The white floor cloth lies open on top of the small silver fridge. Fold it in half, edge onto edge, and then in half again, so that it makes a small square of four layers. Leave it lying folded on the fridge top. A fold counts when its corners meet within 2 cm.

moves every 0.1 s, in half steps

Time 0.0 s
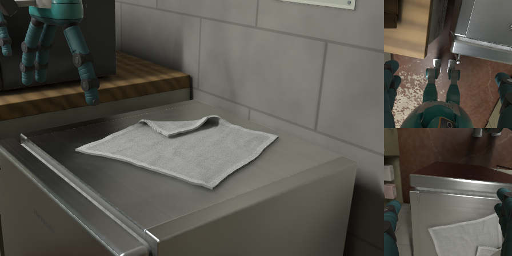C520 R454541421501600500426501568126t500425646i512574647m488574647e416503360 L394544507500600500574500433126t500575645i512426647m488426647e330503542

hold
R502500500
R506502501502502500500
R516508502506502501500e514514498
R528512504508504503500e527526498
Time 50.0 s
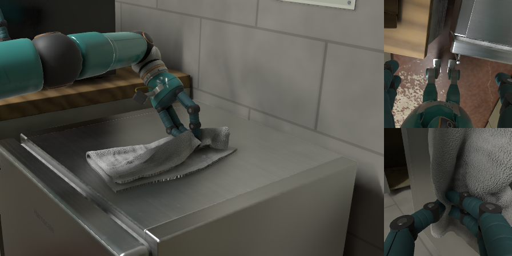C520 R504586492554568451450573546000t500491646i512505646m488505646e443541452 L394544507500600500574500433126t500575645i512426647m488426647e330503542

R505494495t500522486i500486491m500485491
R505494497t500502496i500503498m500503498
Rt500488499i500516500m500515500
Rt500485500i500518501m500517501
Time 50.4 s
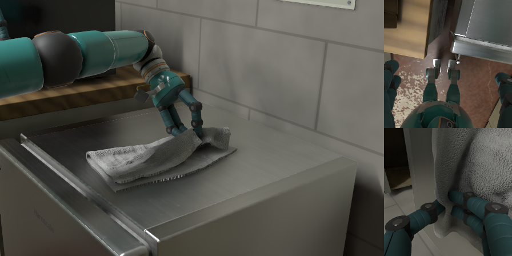C520 R504585491554568451450573546009t500486645i512512645m488513646e443540451 L394544507500600500574500433126t500575645i512426647m488426647e330503542

Rt500484501i500518502m500516501
Rt500493501i500508501m500507501
Rt500499500i500501500m500502500
Rm500499500
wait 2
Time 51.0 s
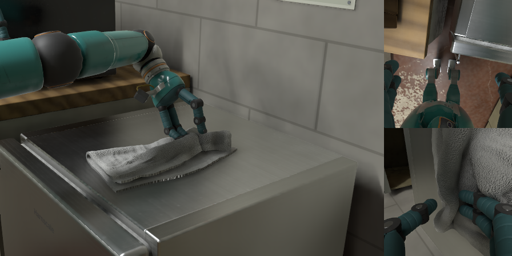C520 R504585491554568451450573546029t500476645i512522647m488523647e443540451 L394544507500600500574500433126t500575645i512426647m488426647e330503542

R500496500
R500490502500500502500
R498486502499496504500
R496482501499490506500
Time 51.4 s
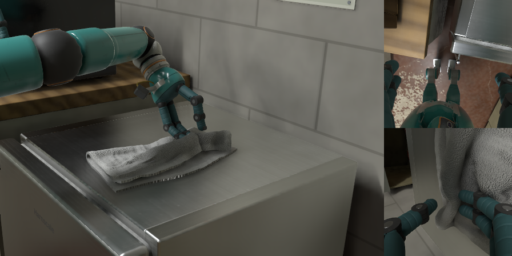C520 R504583491554569452448572545029t500477645i512522646m488523647e443539451 L394544507500600500574500433126t500575645i512426647m488426647e330503542

R496476497500478514500
R496474497501464524500
R494472499500456528500
R494472501498454530500t500496500i500504500m500504500
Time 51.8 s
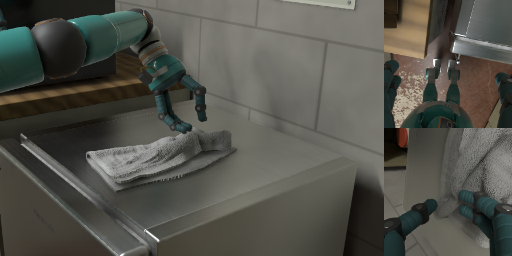C520 R503577492552578467426561527029t500477645i512522646m488523647e447534442 L394544507500600500574500433126t500575645i512426647m488426647e330503542

R492472501498452532500t500487500i500513500m500513500e510472455
R488474500500452532500t500479500i500521500m500521500e510476459
R484478500500452530500t500478500i500522500m500522500e509480465
R480484499500452530500t500485500
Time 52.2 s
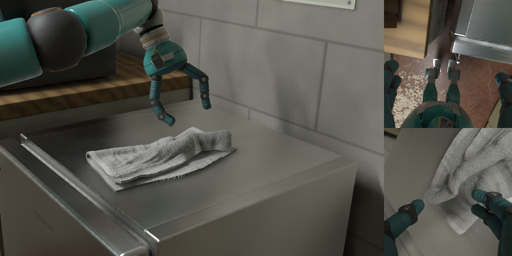C520 R500573492543588482410544500065t500458646i512540647m488540647e449529433 L394544507500600500574500433126t500575645i512426647m488426647e330503542

R478494499500454530500
R476506499498454532500
R478512499498452532500
R480514499500454530500
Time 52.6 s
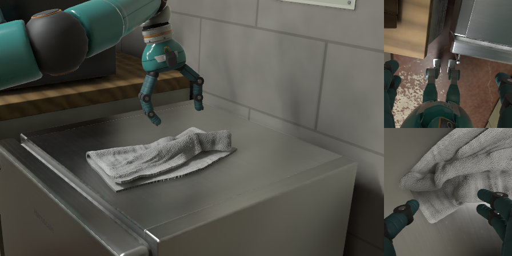C520 R494574492523597495409520463080t500451646i512548647m488548647e451529429 L394544507500600500574500433126t500575645i512426647m488426647e330503542

R484516500500458528500
R486516498500460526500
R488514498499466522500
R490512499500472518500
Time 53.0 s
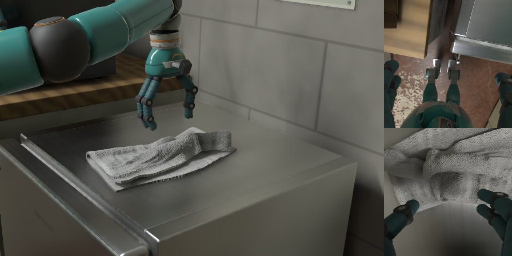C520 R491577492506600499421504439080t500451646i512548647m488548647e451531429 L394544507500600500574500433126t500575645i512426647m488426647e330503542

R494510501500478514500
R496508499501484510500
R496504499499490506500
hold
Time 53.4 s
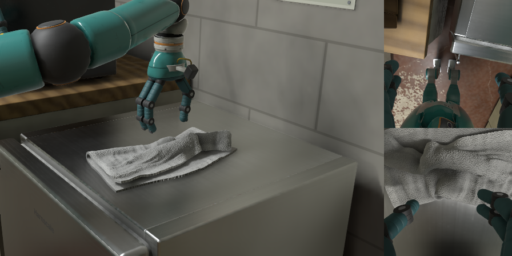C520 R490578492499600500428499431080t500451646i512548647m488548647e451533430 L394544507500600500574500433126t500575645i512426647m488426647e330503542

hold
hold
R503520505500502500500t500497500i500503500m500503500
R505538509
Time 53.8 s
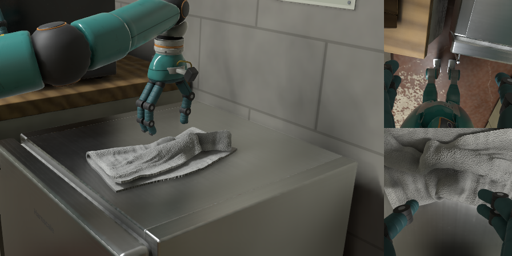C520 R490581493499600499427499431082t500450646i512549647m488549647e451534431 L394544507500600500574500433126t500575645i512426647m488426647e330503542

R505548507500502500500t500498500m500502500
R503546505
R500540502500502500500
R500528502
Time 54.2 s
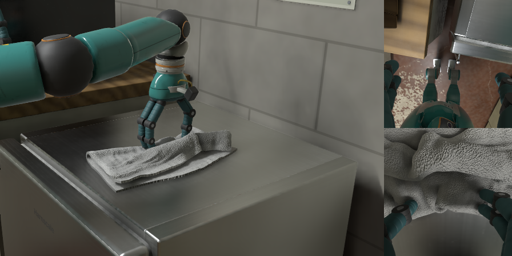C520 R491589494499600499427499432084t500449646i512550647m488550647e452538431 L394544507500600500574500433126t500575645i512426647m488426647e330503542

R500514500
R500506500
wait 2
R500506500t500491500i500509500m500509500
R500508500t500479499i500519499m500519499
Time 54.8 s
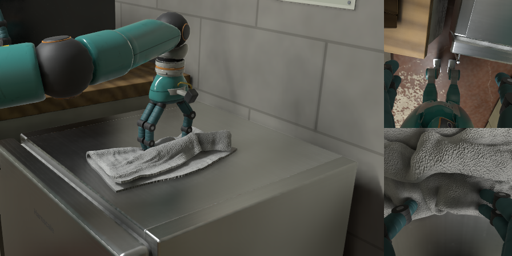C520 R491591494499600499426499432085t500449646i512551647m488551647e452539431 L394544507500600500574500433126t500575645i512426647m488426647e330503542

Rt500472497i500528498m500528498
Rt500480497i500525496m500525496
Rt500491498i500519495m500518495
Rm500510496
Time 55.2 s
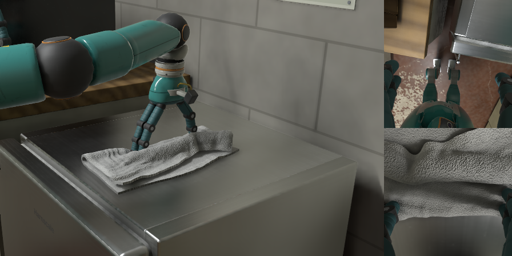C520 R490591494499600500426499432126t500424644i512581644m488581644e452539431 L394544507500600500574500433126t500575645i512426647m488426647e330503542

Rt500500501i500504499m500504499
Rt500503502i500493503m500496502
Rt500504502i500489504m500490504
R500504502500504500500t500505502i500490504m500490504
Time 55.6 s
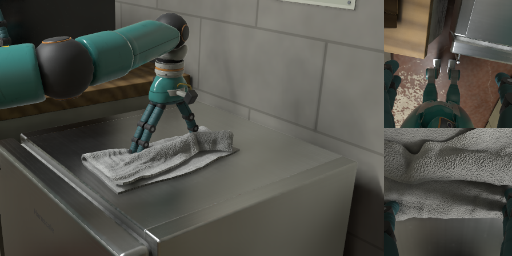C520 R491591494500600500426500432126t500423644i512582644m488583644e452539431 L394544507500600500574500433126t500575645i512426647m488426647e330503542

R497504504498510500500i500493502m500492502
R495504505498514502500t500504502i500494502m500494502
R493506509500518502500t500503502m500494502
R490506511500520500500t500503502i500496501
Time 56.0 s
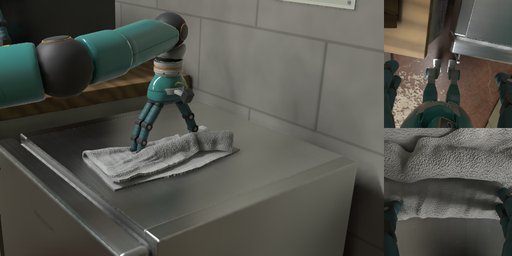C520 R490591495500600500420500440126t500425646i512574646m488574646e452539432 L394544507500600500574500433126t500575645i512426647m488426647e330503542

R490506513500522500500i500497501
R492506515500524502500
R492506515500526502500i500499501
R492508517498526500500
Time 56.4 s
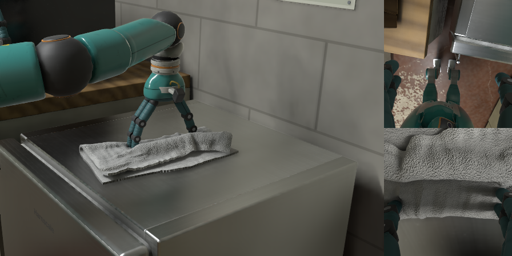C520 R488591498499600500411500454126t500426646i512572647m488573647e451539434 L394544507500600500574500433126t500575645i512426647m488426647e330503542

R494508517498524500500i500500501m500499501
R494506517500524502500t500501500
R494506515500524502500
R496508518500524500500i500499500
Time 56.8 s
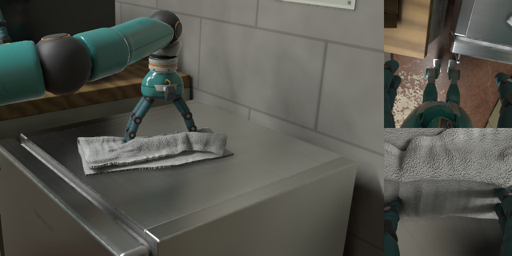C520 R487591501499600500404499471126t500426646i512573647m488573647e450539437 L394544507500600500574500433126t500575645i512426647m488426647e330503542

R496508518500524500500t500501500m500499500
R496506516500522500500
R498506512500518500500
R499506510500512500500i500500501
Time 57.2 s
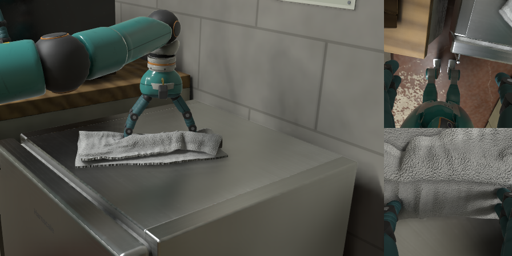C520 R486591504500600500401500486126t500425646i512573647m488574647e449539440 L394544507500600500574500433126t500575645i512426647m488426647e330503542

R499506508500508500500i500500501
R499506504500506500500i500499500
Ri500499500
Rt500501500m500499500
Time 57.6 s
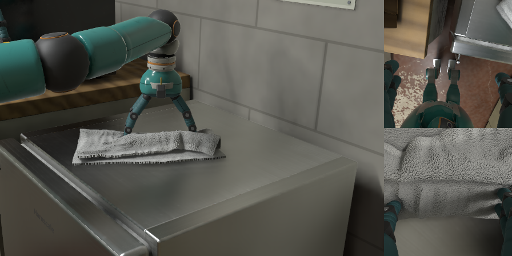C520 R486591505500600500400500490126t500425645i512574647m488574646e448539441 L394544507500600500574500433126t500575645i512426647m488426647e330503542

Ri500499500
hold
R502498500t500501501
R502490500t500506501i500495500m500494501
R502482500500504500500t500513500i500487500m500487500
R504472499502512500500i500488500m500488500
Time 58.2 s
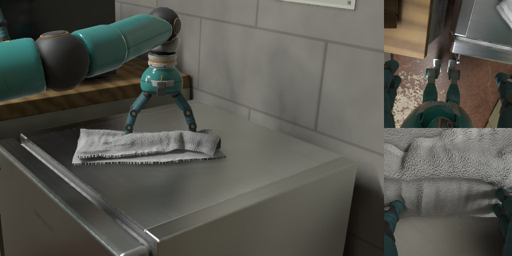C520 R486589505499600500400500492120t500431646i512568647m488568647e448538442 L394544507500600500574500433126t500575645i512426647m488426647e330503542

R506466497504528499500t500509500i500489500m500489500
R513464492506542499500t500506500i500488500m500489500
R518464488508550499500t500505500i500488500m500488500
R522466487508554497500t500505500i500488500m500489500
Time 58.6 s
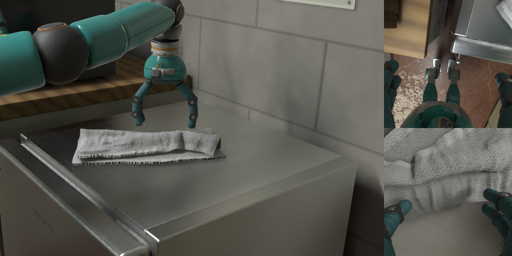C520 R489581504501600505402500520095t500441646i512553647m488553647e449535439 L394544507500600500574500433126t500575645i512426647m488426647e330503542

R526470483508554497500t500506500i500488500m500489500
R531476482508554499500t500508500i500488500m500488500
R535480481508556499500t500509500i500488500m500488500
R535484481508556497500t500509500i500490500m500490500
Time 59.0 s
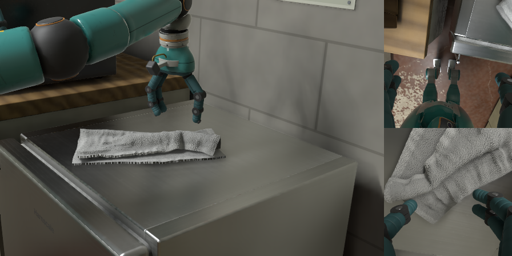C520 R495576500505599510418499558073t500450646i512540647m488540647e450532435 L394544507500600500574500433126t500575645i512426647m488426647e330503542

R535488479508554497500t500509500i500495500m500495500
R535492477508554497500t500509500i500496500m500496500
R535494477508554497500t500509500i500498500
R535496477506554499500t500504499i500495499m500495499
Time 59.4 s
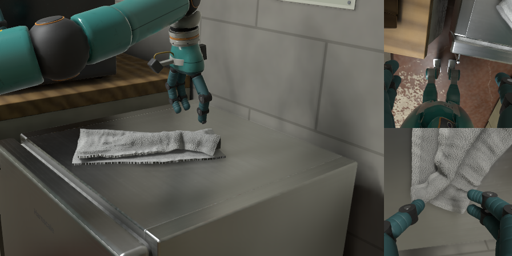C520 R503574495512598512448495586057t500460646i512534647m488534647e451531431 L394544507500600500574500433126t500575645i512426647m488426647e330503542

R533498478506550499500t500517496i500486497m500485497
R529500482506544497500t500503500i500498500m500498500
R525502481506538497500t500501501i500504501m500504501e504496486
R521502483504532499500e499492490
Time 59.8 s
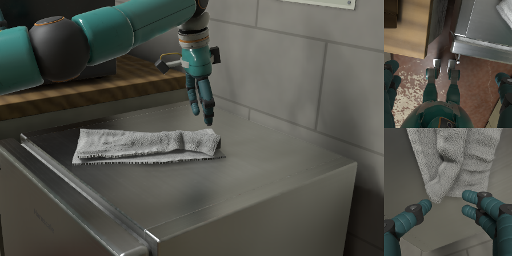C520 R510574491518598512480492598044t500468645i512528646m488528646e451531429 L394544507500600500574500433126t500575645i512426647m488426647e330503542

R516502488504526499500e501494494
R511502491502518498500e501500494
R505500495502510500500
hold
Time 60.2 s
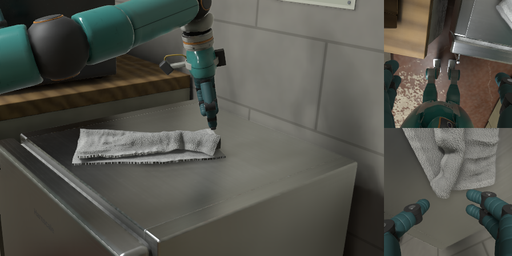C520 R512574488520597511495489599050t500466646i512533647m488533647e451531428 L394544507500600500574500433126t500575645i512426647m488426647e330503542

R500502500
hold
hold
hold
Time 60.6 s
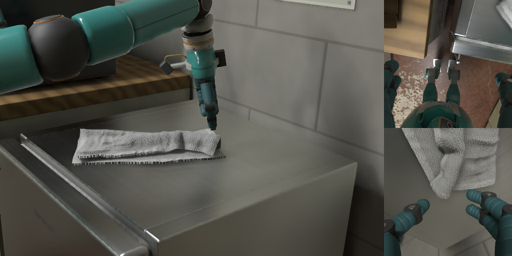C520 R512574488520597512495489599050t500466646i512533647m488533647e451531428 L394544507500600500574500433126t500575645i512426647m488426647e330503542

R500516498498506498500t500501500i500499500m500499500
R501534496496514497500
R501548496494520497500
R500550498494520497500
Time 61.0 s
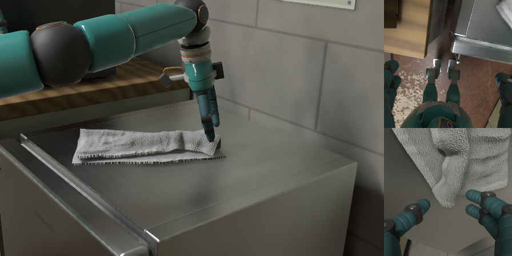C520 R513582488522597506506493600049t500467646i512532647m488532647e452533427 L394544507500600500574500433126t500575645i512426647m488426647e330503542

R500542498496518499500
R498528500498512500500
R500514500498506500500
R500504500
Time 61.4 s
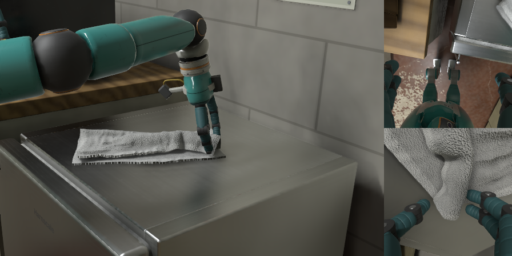C520 R513587488523597502514494599048t500467646i512532647m488532647e452535428 L394544507500600500574500433126t500575645i512426647m488426647e330503542

hold
R500500500
Rt500505500i500495500m500495500
Rt500506500
Rt500506500i500495500m500494500
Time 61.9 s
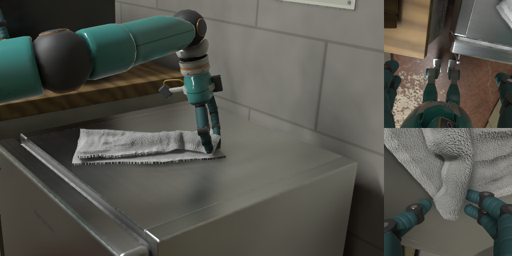C520 R513587488523597502513494599042t500470646i512529647m488529647e452536429 L394544507500600500574500433126t500575645i512426647m488426647e330503542

Rt500506500i500495500m500494500
Rt500506500i500495500m500494500
Rt500506500i500495500m500494500
Rt500506500i500495500m500494500
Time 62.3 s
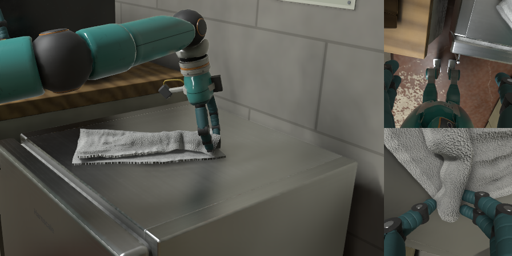C520 R513587488523597502513494599029t500477646i512524647m488522647e452536429 L394544507500600500574500433126t500575645i512426647m488426647e330503542

Rt500506500i500495500m500494500
Rt500506500i500495500m500494500
Rt500506500i500495500m500494500
Rt500506500i500495500m500494500
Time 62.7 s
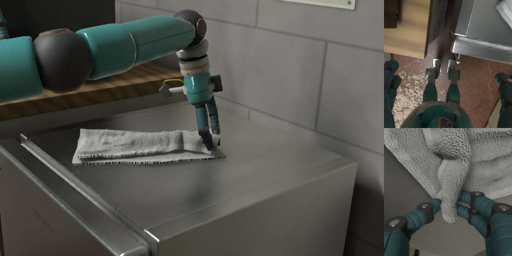C520 R513587488523597502513494599018t500483646i512519647m488517647e452536429 L394544507500600500574500433126t500575645i512426647m488426647e330503542

Rt500506500i500495500m500494500
Rt500506500i500494500m500494500
Rt500506500i500494500m500494500
Rt500506500i500494500m500494500
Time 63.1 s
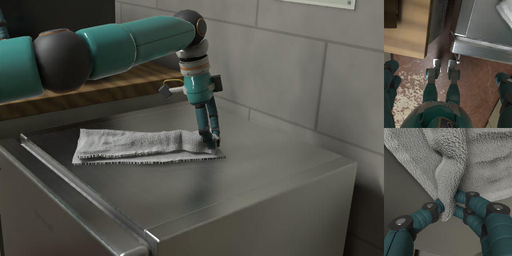C520 R513587488523597502513494599004t500490646i512512647m488510647e452536429 L394544507500600500574500433126t500575645i512426647m488426647e330503542

Rt500507499i500494499m500493499
Rt500508499i500493500m500492499
Rt500503498i500493499m500493498
Ri500492499m500496498
Ri500490498
Rt500518492i500488494m500486494
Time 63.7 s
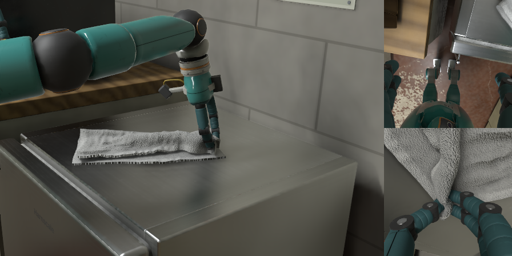C520 R513587488523597502513494599001t500489647i512507648m488508648e452536429 L394544507500600500574500433126t500575645i512426647m488426647e330503542

Rt500529485i500481489m500478489
Rt500537477i500474484m500471484
Rm500472484
Ri500474485
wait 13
R500492498496498497500
R503484496493496495500
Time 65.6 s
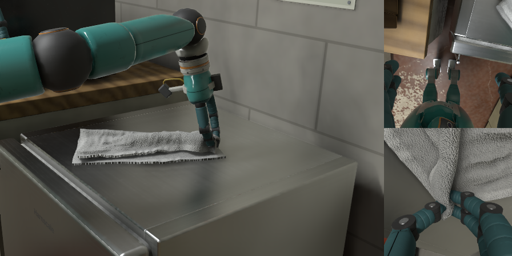C520 R513586487524597501512496599000t500492647i512507648m488507648e452535429 L394544507500600500574500433126t500575645i512426647m488426647e330503542

R509484493485492492500
R516488488477488489500
R518494484472484486500
R518502484472484486500
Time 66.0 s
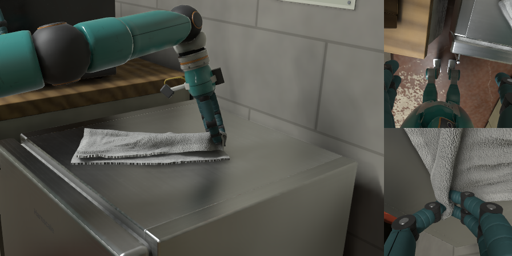C520 R516584484533594487503513599000t500492647i512507648m488507648e451534433 L394544507500600500574500433126t500575645i512426647m488426647e330503542

R516506486477488489500
R512506489485492492500
R507504493491496495500
hold
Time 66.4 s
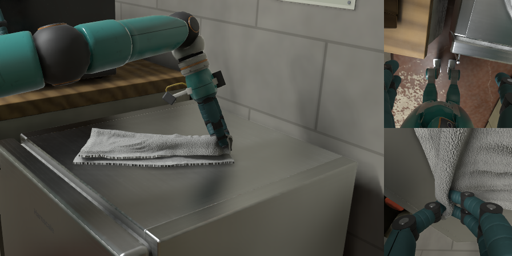C520 R518585482538590479499523597000t500492647i512507648m488507648e450535435 L394544507500600500574500433126t500575645i512426647m488426647e330503542

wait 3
Rt500529481i500478487m500476487
Rt500510492i500496495m500494495
Rt500485499i500516499m500516499
Rt500476499i500523499m500523499
Rt500474500i500525500m500525500
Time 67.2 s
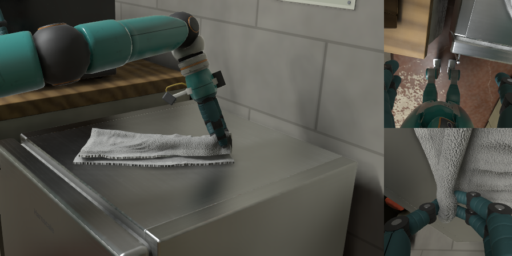C520 R518585482538590479499523597009t500487645i512513646m488513646e450535435 L394544507500600500574500433126t500575645i512426647m488426647e330503542

Rt500484500i500515500m500515500
Rt500495500i500505500m500505500
hold
hold
Rt500501500
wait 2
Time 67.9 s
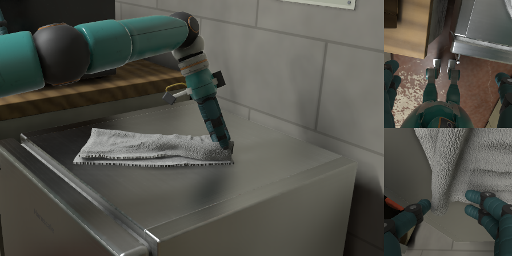C520 R518585482538590479499523597046t500468645i512531646m488531646e450535435 L394544507500600500574500433126t500575645i512426647m488426647e330503542

R499500504506498503500t500498500i500502500m500502500
R499502508513496506500
R499502510519494509500
R501504510523492511500
